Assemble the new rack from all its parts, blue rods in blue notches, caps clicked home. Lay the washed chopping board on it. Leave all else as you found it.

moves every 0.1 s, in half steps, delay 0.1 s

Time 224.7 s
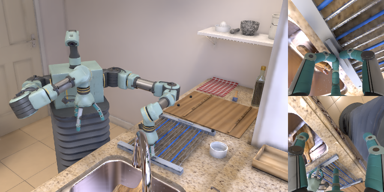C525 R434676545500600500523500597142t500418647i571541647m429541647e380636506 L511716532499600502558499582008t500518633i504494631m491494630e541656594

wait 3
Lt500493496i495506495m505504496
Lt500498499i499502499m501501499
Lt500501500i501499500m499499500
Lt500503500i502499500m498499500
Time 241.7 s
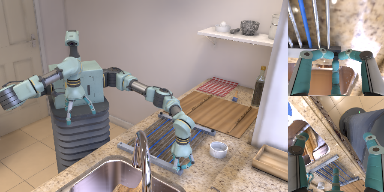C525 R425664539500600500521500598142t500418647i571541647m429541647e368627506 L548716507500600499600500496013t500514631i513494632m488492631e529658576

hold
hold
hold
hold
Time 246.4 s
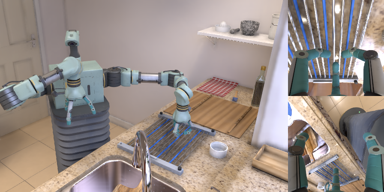C525 R425664539500600500521500598142t500418647i571541647m429541647e368627506 L555705568500600499600500493030t500523632i520489633m481488632e551653638

L514498656
L514496656501504502500
L517496656
L517496656
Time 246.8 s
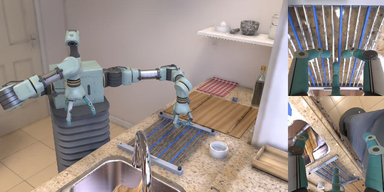C525 R425664539500600500521500598142t500418647i571541647m429541647e368627506 L557705591500600500600500493030t500523632i520489633m481488632e547652661

L517496656502502499500
L515496657502502499500
L515496657e428488619
L515496657500502500500
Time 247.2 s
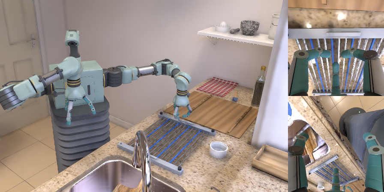C525 R425664539500600500521500598142t500418647i571541647m429541647e368627506 L560705614500600500600500491030t500523632i520489633m481488632e539650682

L514498656500502500500
L516498655500502500500
L515498657e418482583
L515496657500502500500e419486575
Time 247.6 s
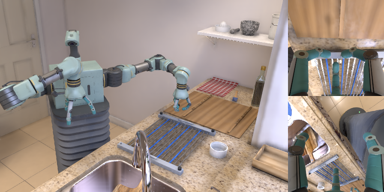C525 R425664539500600500521500598142t500418647i571541647m429541647e368627506 L562705637500600500600500490030t500523632i520489633m481488632e526648698

L515496657e422484565
L517498656500504500500e426484557
L514510653e435494547
L514524643
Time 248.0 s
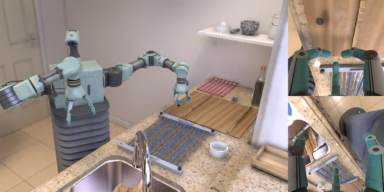C525 R425664539500600500521500598142t500418647i571541647m429541647e368627506 L565705661499600499599500489030t500523632i520489633m481488632e513645709

L509546607502502499500
L504560568
L502550532
L499530511
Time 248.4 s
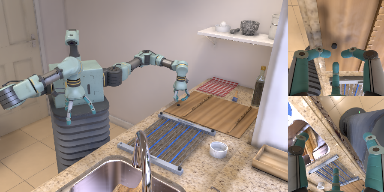C525 R425664540500600500521500598142t500418647i571541647m429541647e368627505 L567711679499600500599501488030t500523632i520489633m481488632e506646714

hold
hold
hold
hold
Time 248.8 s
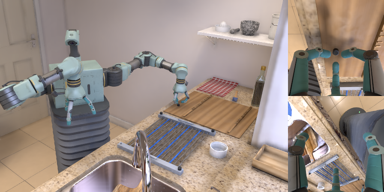C525 R425664539500600500521500598142t500418647i571541647m429541647e367627505 L567715680500600500599500487030t500523632i520489633m481488632e506648715

L498506501
L498516501
L497524502
L497526502
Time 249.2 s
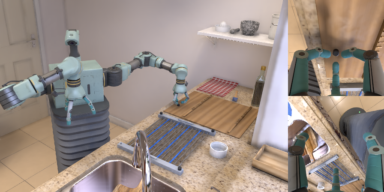C525 R425664539500600500521500598142t500418647i571541647m429541647e368627505 L567716680500600500599500488030t500523632i520489633m481488632e506648715

L497518502
L497510502
hold
hold
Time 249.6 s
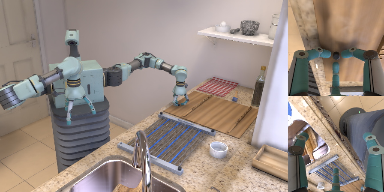C525 R425664539500600500521500598142t500418647i571541647m429541647e368627505 L567720680500600500599500488030t500523632i520489633m481488632e506650715

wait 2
Lt500495501i495502500m503503501
hold
Li495503500m504503500
Lt500496500i495503500m505503500
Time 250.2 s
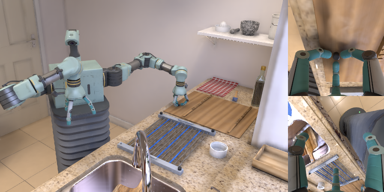C525 R425664539500600500521500598142t500418647i571541647m429541647e368627505 L567720680500600500599500488024t500519633i517490633m482490633e506650715

Lt500496500i496503500m505502500
Lt500496500i495503500m505502500
Lt500501500i500501500m502501500
Lt500493495i489506492m510506492
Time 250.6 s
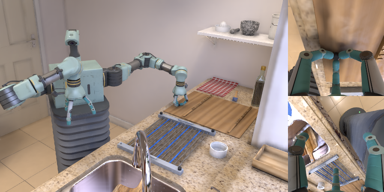C525 R425664539500600500521500598142t500418647i571541647m429541647e368627505 L567720680500600500599500488015t500516633i513492634m487492633e506650715

Lt500485488i480512481m519512482
Lt500479483i474515473m525515474
L497482500t500482486i477513477m523513478
L497454500t500485489i480511482m519511483e502486499
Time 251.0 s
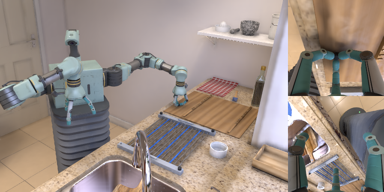C525 R425664539500600500521500598142t500418647i571541647m429541647e368627505 L567720680500600500599500488013t500515632i512493632m488493632e506650715

L498428481t500486490i481510484m517511485
L497412450
L496420410500498500500i480510483
L494444374m517512484
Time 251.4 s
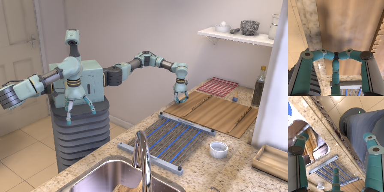C525 R425664540500600500521500598142t500418647i571541647m429541647e368627505 L567712678500600500599500488013t500515632i512494632m489493632e506647714

L493470354t500485489i479510482m518512483e573502447
L490488343500498500500i479511481m518513483e584512433
L488494340e587520426
L482496339e588518417
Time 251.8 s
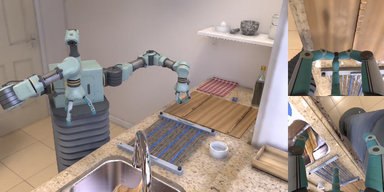C525 R425664539500600500521500598142t500418647i571541647m429541647e368627505 L567706659500600500599500488013t500515632i512494632m489493632e516645707

L474496341499498498500m519511483e586520411
L464496341t500486490i481510484m518509485e582520407
L455496343497496500500
L447496346
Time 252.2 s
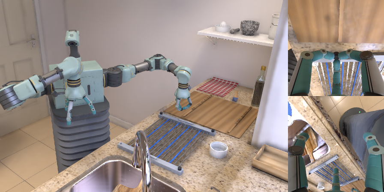C525 R425664539500600500521500598142t500418647i571541647m429541647e368627506 L564706635500600500599500489012t500515632i512493632m488495632e529648695

L437498349
L428498354500498500500
L419496358500498500500i482512483
L411496364
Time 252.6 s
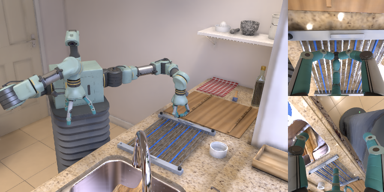C525 R425664539500600500521500598142t500418647i571541647m429541647e368627506 L556706611500600500600500491012t500515632i511493632m488494632e540650680

L401496369498498501500
L392496376
L385498384498498501500
L379498392500496500500e526510356
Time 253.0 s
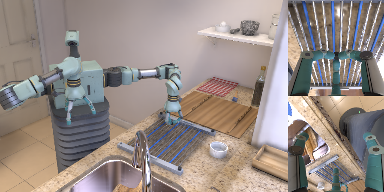C525 R425664539500600500521500598142t500418647i571541647m429541647e368627506 L543705591500600500600500492012t500515632i512494632m488494632e547652661

L372498399e516506351
L364496408
L358496417500498500500
L354496428
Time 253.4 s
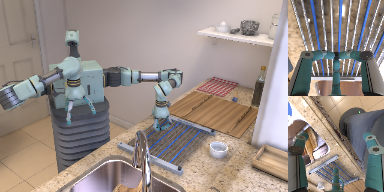C525 R425664539500600500521500598142t500418647i571541647m429541647e368627506 L525706574500600500600500493012t500515632i512494632m488494632e551653639

L348496438498496501500
L344498448
L340498459
L338500466
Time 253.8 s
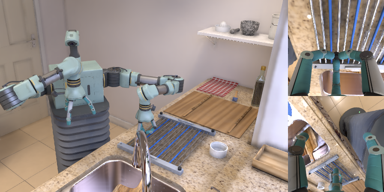C525 R425664539500600500521500598142t500418647i571541647m429541647e368627506 L504705564500600500600500495012t500515632i512494632m488494632e549656616

L351506474500498500500
L379516480
L415522488
L451518495
